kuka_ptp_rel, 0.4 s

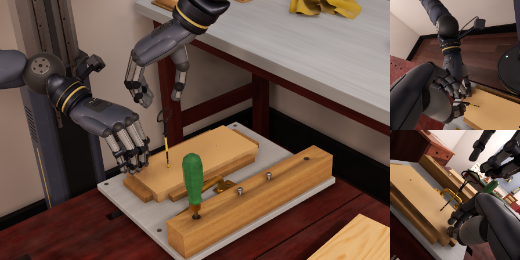R joints 0 34 -49 108 -27 -36 60, 432 -91 38, 36 14 -92, 87 32 39, 1, tips 15 39 124, 21 56 125, 4 56 125, -12 57 121, -28 58 110. L joints 64 14 -81 75 101 -75 -76, 455 -42 161, 0 0 -100, 64 77 0, 29, tips 15 -25 125, 21 -69 125, 4 -69 125, -12 -69 122, -27 -71 109. Torso joints 915. Base. Camera 1218 -511 617, -71 49 -51, 60 80 -6

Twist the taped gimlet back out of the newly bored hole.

R: PTP_REL {A1 0.04, A2 -0.24, A3 -0.13, A4 0.06, A5 -0.11, A6 -0.32, A7 -0.18}
R: GRIP(18.5)
L: PTP_REL {A1 3.26, A2 -8.04, A3 -3.11, A4 -12.47, A5 3.24, A6 -14.15, A7 -23.97}
L: GRIP(29.4)
